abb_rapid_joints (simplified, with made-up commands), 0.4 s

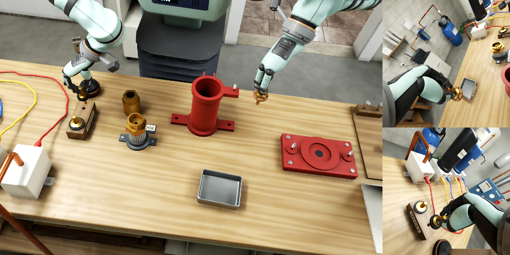R joints 126 59 -111 118 -132 112 -70, 495 -210 129, 0 0 -100, 40 -92 0, 6, tips 13 30 104, 18 49 105, 3 48 105. L joints 103 86 -61 103 125 -84 41, 550 252 302, 0 0 -100, -88 48 0, 5, tips 14 -30 104, 18 -49 105, 4 -47 105. Torso joints 157. Base. Camera 1055 132 803, -59 -3 -81, -14 99 7
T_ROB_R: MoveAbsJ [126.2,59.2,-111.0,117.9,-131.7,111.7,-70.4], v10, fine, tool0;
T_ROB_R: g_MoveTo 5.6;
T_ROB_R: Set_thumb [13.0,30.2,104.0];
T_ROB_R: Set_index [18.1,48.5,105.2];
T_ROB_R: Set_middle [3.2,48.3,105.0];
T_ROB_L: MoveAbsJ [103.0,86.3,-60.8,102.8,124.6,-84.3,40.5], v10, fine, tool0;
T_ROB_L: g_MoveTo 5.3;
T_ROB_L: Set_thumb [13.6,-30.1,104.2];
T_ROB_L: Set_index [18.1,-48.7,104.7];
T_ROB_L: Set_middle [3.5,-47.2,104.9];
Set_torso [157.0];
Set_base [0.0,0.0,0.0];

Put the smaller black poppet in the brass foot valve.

T_ROB_R: MoveAbsJ [129.4,54.5,-108.1,115.5,-130.9,107.2,-79.7], v200, fine, tool0;
T_ROB_R: g_MoveTo 0.0;
T_ROB_R: Set_thumb [13.8,37.8,101.8];
T_ROB_R: Set_index [17.2,42.5,103.2];
T_ROB_R: Set_middle [3.7,45.3,103.9];
T_ROB_L: g_MoveTo 0.0;
T_ROB_L: Set_thumb [14.5,-40.9,100.0];
T_ROB_L: Set_index [17.0,-41.7,102.6];
T_ROB_L: Set_middle [3.7,-43.8,103.0];
Set_base [-0.1,-0.1,0.0];
